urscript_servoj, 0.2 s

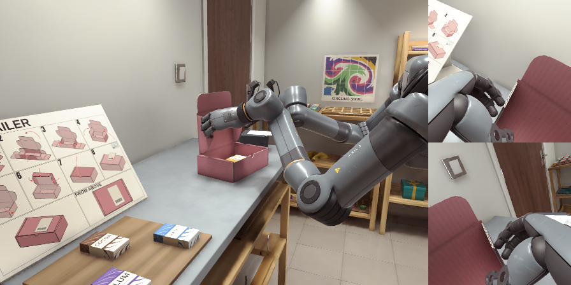R joints 24 38 -34 120 -11 -85 132, 632 -181 1029, 76 34 -55, 41 -91 0, 33, tips 17 23 124, 26 77 122, 6 70 125, -14 67 121. L joints 34 15 -39 104 -12 -73 118, 663 -14 1031, 58 -61 -55, -72 -69 0, 34, tips 17 -23 123, 26 -76 122, 6 -70 124, -14 -68 121. Torso joints 632. Base. Camera 173 938 1240, 45 -86 -24, -89 -46 -1
servoj([0.4185, 0.6558, -0.5861, 2.0926, -0.1895, -1.4784, 2.2962]) # right
rq_move(166) # right
set_thumb([0.017, 0.023, 0.124]) # right
set_index([0.026, 0.077, 0.122]) # right
set_middle([0.006, 0.070, 0.125]) # right
set_ring([-0.014, 0.067, 0.121]) # right
servoj([0.6003, 0.2538, -0.6780, 1.8091, -0.2093, -1.2827, 2.0516]) # left
rq_move(166) # left
set_thumb([0.017, -0.023, 0.123]) # left
set_index([0.026, -0.076, 0.122]) # left
set_middle([0.006, -0.070, 0.124]) # left
set_ring([-0.014, -0.068, 0.121]) # left
set_torso([0.632])
set_base([0.000, 0.000, 0.0000])

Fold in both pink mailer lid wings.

servoj([0.3821, 0.6981, -0.5479, 2.1225, -0.1260, -1.3982, 2.2464]) # right
rq_move(162) # right
set_thumb([0.017, 0.022, 0.124]) # right
set_index([0.026, 0.075, 0.122]) # right
set_middle([0.006, 0.071, 0.125]) # right
set_ring([-0.015, 0.071, 0.121]) # right
servoj([0.5866, 0.2934, -0.6532, 1.8405, -0.1235, -1.2243, 1.9819]) # left
rq_move(161) # left
set_thumb([0.017, -0.022, 0.123]) # left
set_index([0.026, -0.074, 0.121]) # left
set_middle([0.006, -0.072, 0.124]) # left
set_ring([-0.015, -0.072, 0.121]) # left
set_base([0.000, 0.000, 0.0002])
